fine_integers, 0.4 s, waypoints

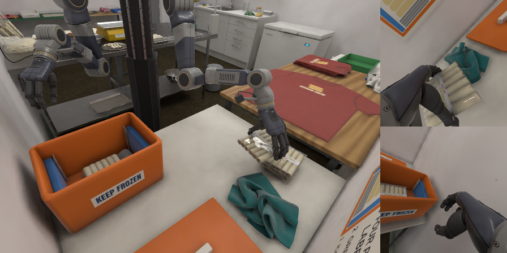R 438 -203 253, 29 0 -96, 96 -1 29, 46, tips 15 17 124, 24 77 125, 6 77 125, -10 40 66, -22 39 59. L 486 533 128, -1 0 -100, -89 -45 1, 96, tips 16 23 118, 21 -114 120, 4 -114 122, -12 -115 116, -27 -102 103. Base. Camera 977 235 597, -78 5 -62, 2 100 5
43822,-20295,25267,20678,20520,3097,4557,1521,1652,12430,2375,7720,12535,638,7699,12519,-996,4005,6608,-2174,3950,5896,48643,53273,12804,26713,-16424,-163,9600,1573,2251,11791,2123,-11442,12000,400,-11362,12240,-1211,-11547,11628,-2741,-10239,10333,0,0,0

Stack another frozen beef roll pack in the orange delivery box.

43792,-20297,25279,20678,20523,3115,4555,1513,1617,12453,2360,7742,12512,653,7754,12539,-1002,4017,6561,-2130,3971,5826,49955,43829,15770,24590,-19415,-88,9600,1318,475,12283,2104,-9968,12526,401,-10462,12429,-1256,-11441,11655,-2775,-10330,10256,2,-3,-1
